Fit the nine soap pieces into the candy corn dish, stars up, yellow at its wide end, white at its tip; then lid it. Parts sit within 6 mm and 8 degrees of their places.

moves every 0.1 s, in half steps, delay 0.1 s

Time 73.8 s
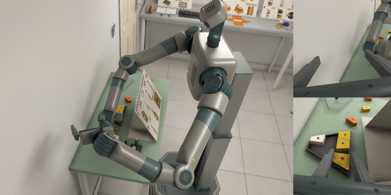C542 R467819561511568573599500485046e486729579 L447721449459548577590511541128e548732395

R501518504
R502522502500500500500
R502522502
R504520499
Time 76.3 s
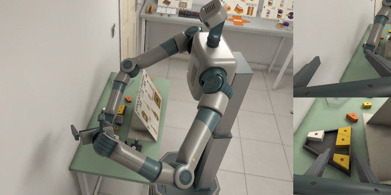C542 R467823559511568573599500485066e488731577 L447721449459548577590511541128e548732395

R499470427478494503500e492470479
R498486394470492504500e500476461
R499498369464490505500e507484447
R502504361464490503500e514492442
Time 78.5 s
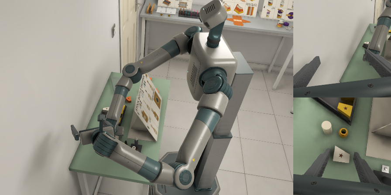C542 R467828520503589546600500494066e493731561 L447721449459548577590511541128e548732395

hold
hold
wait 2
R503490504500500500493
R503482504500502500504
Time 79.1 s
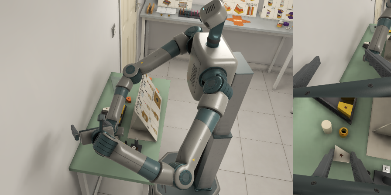C542 R467829520503589546600500494046e493731561 L447721449459548577590511541128e548732395

R505470505500510500500
R510462508500520500500
R517464515500538500500
R523468520500552500500
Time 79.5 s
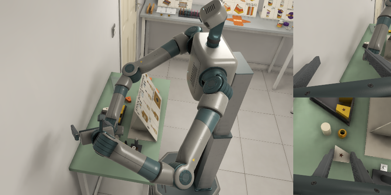C542 R468824520506589545599500488046e491729564 L447721449459548577590511541128e548732395

R530478524500566500500e488500531
R530484526500574500500e488502539
R528488527500578500500
R524490528500580500500
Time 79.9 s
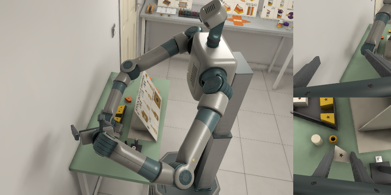C542 R471821523519589542591500459046e489729569 L446721449459548577590511541128e548732395

R522492528500580500500
R519494531500580500500
R515496532500580500500
R511496532500580498500e494514587
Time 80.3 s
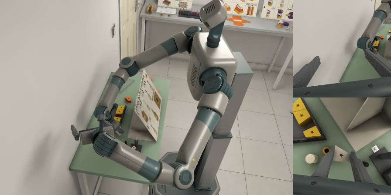C542 R475820528536589527560500420046e487732584 L446721449459548577590511541128e548732395

R507496533500580498500e496514591
R503496534500580498500e500512596
R499496537500580500500e503512602
R496498538500580500500
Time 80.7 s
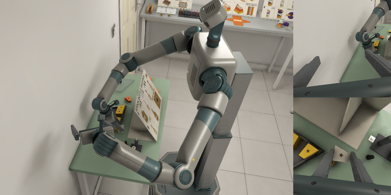C542 R476820532544589511525500403046e486733596 L446721449459548577590511541128e548732395

R490498539500580500500
R486498542500580500500
R480496543500580500500
R477498546498580500500
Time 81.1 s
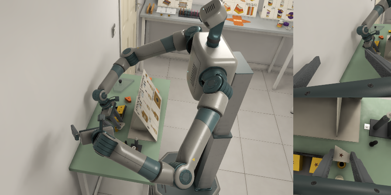C542 R474820538544589491480501402046e488735613 L447721449459548577590511541128e548732395

R471498549498580498500
R466498552498580500500e533502601
R460498555500580500500e534498595
R455496556500580500500e535496591
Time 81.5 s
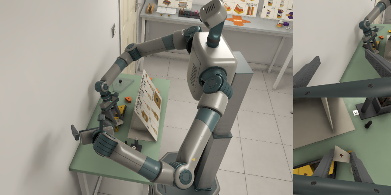C542 R469820546535589471435500424046e494737635 L447721449459548577590511541128e548731395

R449496560500580500500e538498584
R446496562498580500500e539498580
R439496568498580500500e538496574
R433496571500580500500e536494566
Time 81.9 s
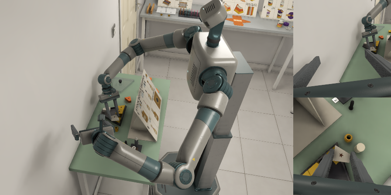C542 R461820554521589460411500454046e499736646 L447721449459548577590511541128e548731395

R433496571500576500500e532494555
R434496567500570500500e528494545
R442496557500556500500e519494533
R454496544500544500500e513496522
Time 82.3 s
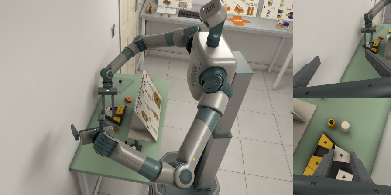C542 R449820567500589455400501500046e505735658 L447721449459548577590512541128e548732395

R471496528e506498509
R487496515500514502500e503500504
R497498507
hold
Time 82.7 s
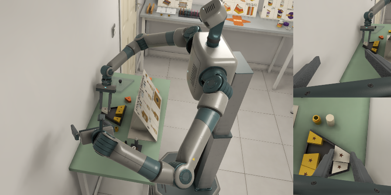C542 R444819571493589455401500515046e506734660 L446721449459548577590511541128e548732395

hold
hold
R504504499
R506510499
R506518499
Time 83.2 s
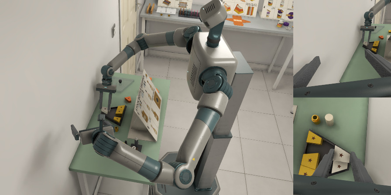C542 R444820571493589455401500516046e506735660 L446721449459548577590511541128e548732395

R504522501
R502524502
R502522502
R498518502
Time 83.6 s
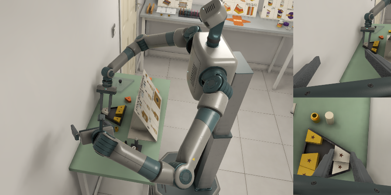C542 R445824571493589455401500516046e507737659 L447721449459548577590512541128e548732395

R496514503
R496512501
R500510502
R500506502
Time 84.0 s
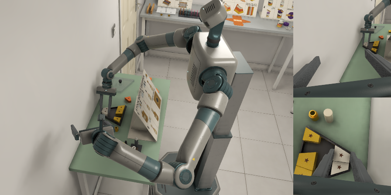C542 R444826571493589455401500516046e507738657 L447721449459548577590512541128e548732395

hold
R500500502
hold
hold
R500498502500500500510
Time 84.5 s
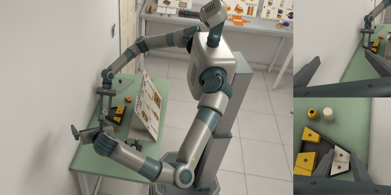C542 R444827571493589455401500516046e507738657 L447721449459548577590512541128e548732395

R500498502500500500508
hold
hold
R504494501500500500504
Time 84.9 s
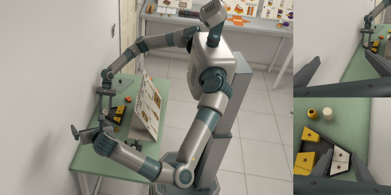C542 R444827571493589455401500516054e507738657 L446721449459548577590511541128e548732395

R504484501
R510476508498500500508
R520468518496498501500
R539472541494496501500
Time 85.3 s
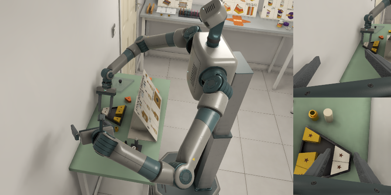C542 R444826571493589455401500516066e507738658 L447721449459548577590512541128e548732395

R564478562492494502500e550478573
R583486585488494502500
R598490598486492501500
R606494607484492501500
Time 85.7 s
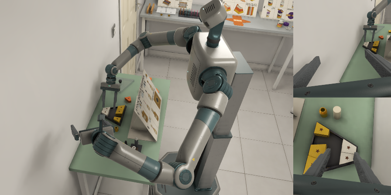C542 R454822582493587451401500513066e518733673 L446721449459548577590511541128e548732395

R609496610484490501500
R609498610484490501500
R609498610484490501500
R609498610485490499500
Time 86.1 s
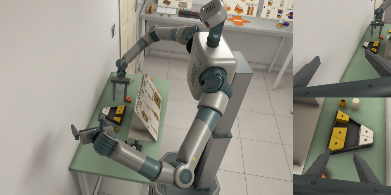C542 R469821597495583444400500508066e531730685 L447721449459548577590512541128e548732395

R609498612485490499500
R609498612484490499500
R611498612484490501500
R606496607484490501500
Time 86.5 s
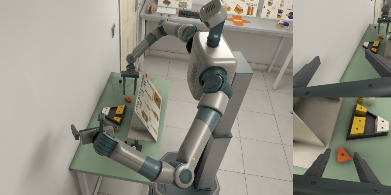C542 R488822617499577436400500502066e551720698 L447721449459548577590512541128e548732395

R598494600486490501500
R585494586488492500500
R568494570490494500500
R549496547
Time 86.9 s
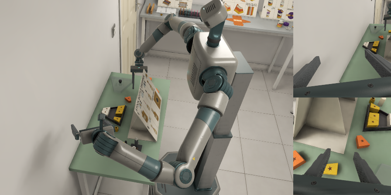C542 R502821632501573431400500498066e559714702 L447721449459548577590512541128e548732395

R528496527
hold
hold
hold
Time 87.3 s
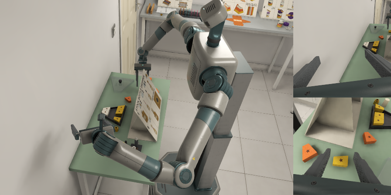C542 R508821638502571429400500497066e562711704 L446721449459548577590512541128e547732395

hold
hold
hold
R501500496
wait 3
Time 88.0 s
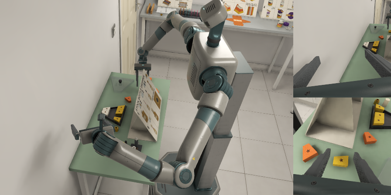C542 R508821638502571429400500497066e562711704 L447721449459548577590512541128e548732395

hold
R502510500500498500500
R502524500
R502534500
R502534502e486526491
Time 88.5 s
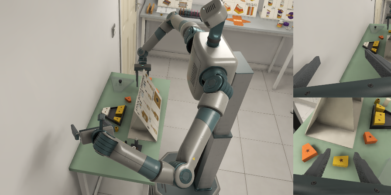C542 R508822638503571429400500496066e562713703 L447721449459548577590512541128e548732395

R504526499
R502518500
hold
R502504500500500500475
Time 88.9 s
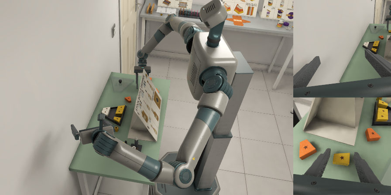C542 R508827638503570429400500496066e560716702 L446721449459548577590512541128e547732395

hold
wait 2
R502498500
R502492500500500500493
R502482498500498500504
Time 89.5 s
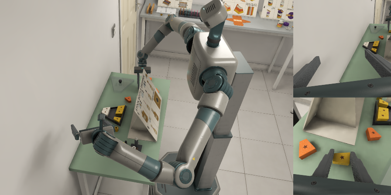C542 R508828638503570429400500496046e560716702 L447721449459548577590512541128e547732395

R498470492500490502500
R495464485502478502500
R490464471504460501500
R486472462504444501500
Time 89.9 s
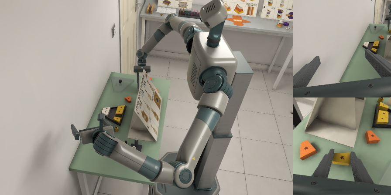C542 R508824636508571430401500489046e558715702 L447721449459548577590512541128e547732395

R480480453506432501500
R477486450506424501500
R474490446507418503500
R474492444505416503500
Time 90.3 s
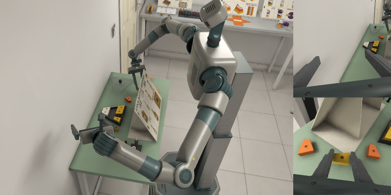C542 R504821629532573439412500453046e546724695 L446721449459548577590512541128e547732395

R474494442505416503500e380554415
R472496443505416503500e378546407
R469496441503414505500
R469496441503414504500
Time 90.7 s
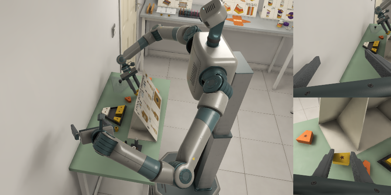C542 R500820619555574462443500418046e527733681 L446721449459548577590512541128e548732395

R469496439503414504500
R467496437503416504500
R464496436500416502500
R462498436500416502500
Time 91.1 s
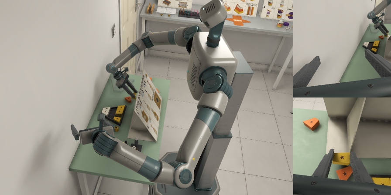C542 R494820610565576491487500401046e511737663 L446721449459548577590512541128e548732395

R461498432500416502500e405496367
R459496431500416500500e406478362
R457496429500416500500e407462356
R454496428500416500500e416458352
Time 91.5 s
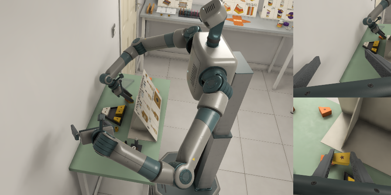C542 R488820598562576522533500406046e496736642 L446721449459548577590511541128e548732395

R452496426502414500500e427458344
R452496424502414498500e438458339
R449494421504416497500e449460335
R446494417505418497500e467470339
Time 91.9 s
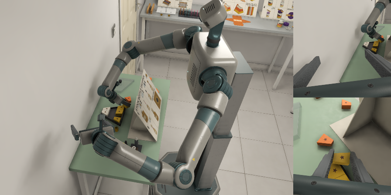C542 R481820588548575545569500427046e487731623 L446721449459548577590511541128e548731395

R446494417506422499500e481482349
R451492420508428498500
R459492433506440499500
R469494447506454499500
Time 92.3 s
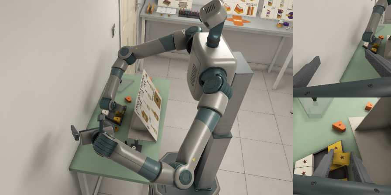C542 R472819573522572566595500468046e483726595 L446721448459548577590511541128e548732395

R479496468504472499500
hold
R497498496500494500500
hold
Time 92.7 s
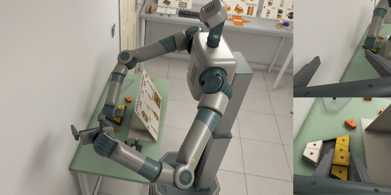C542 R468819567512570570599500484046e484726589 L447721449459548577590511541128e548732395

hold
hold
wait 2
R503498505
hold
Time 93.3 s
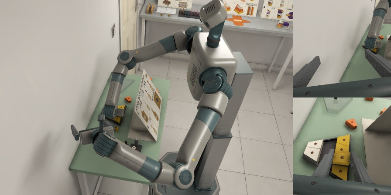C542 R468819567511570570599500485046e483726589 L447721449459548577590511541128e548732395

hold
hold
hold
R500504502
R498510502
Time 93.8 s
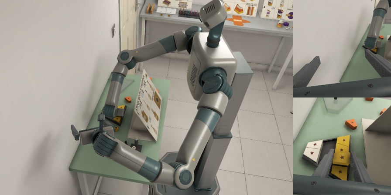C542 R468819567511570570599500484046e483726589 L447721449459548577590511541128e548732395

R500516502
R501520504
R501522504
R503524504
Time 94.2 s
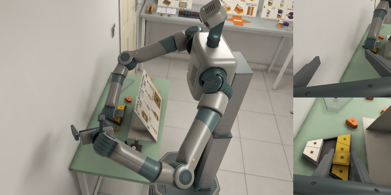C542 R468821567511570570599500484046e484728588 L446721449459548577590511541128e548732395

R504520501
R506516501
R506512501
R504510501
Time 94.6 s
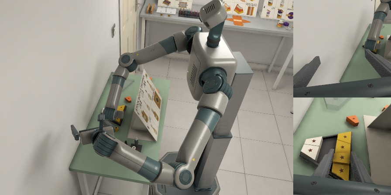C542 R468825568511570570599500484046e485730587 L447721449459548577590511541128e548732395

hold
R502504502
hold
hold
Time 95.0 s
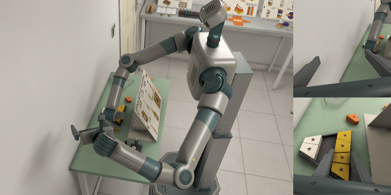C542 R468826567511570570599500484046e486731587 L447721449459548577590511541128e548732395

hold
R503498504500500502510
R503498504500500500508
hold
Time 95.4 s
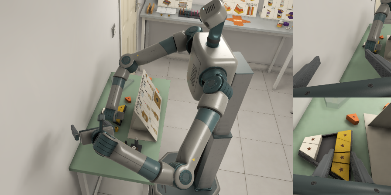C542 R468826567511570570599500484056e486731587 L447721449459548577590511541128e548732395

hold
R502496502498500500504
R502488502
R503478504498500502508
